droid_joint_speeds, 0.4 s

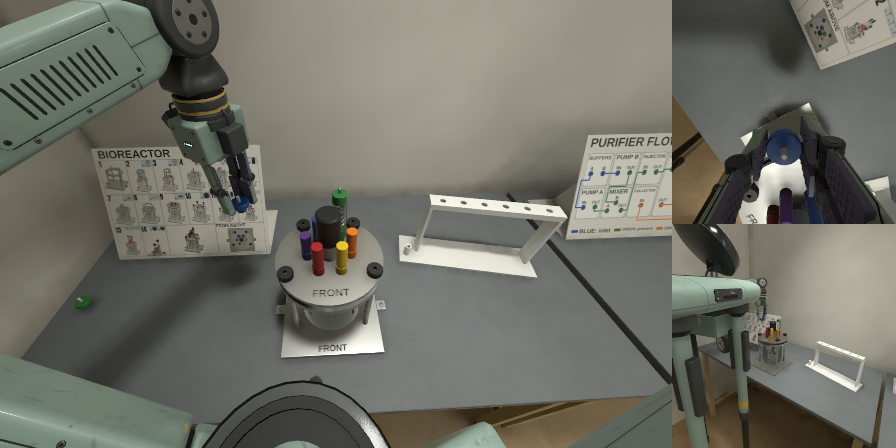R joints -66 118 64 108 55 103 -97, 615 14 1077, 0 1 -100, 69 -72 0, 30. Torso joints 620. Base. Head -21 45. Camera 233 -29 1352, 67 -25 -70, -35 -94 0

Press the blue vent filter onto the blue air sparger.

[0.41, 0.10, -0.27, -0.01, -0.20, 0.14, -0.82, 1.00, 0.000, 0.000, 0.000, 0.000, 0.00, 0.00]
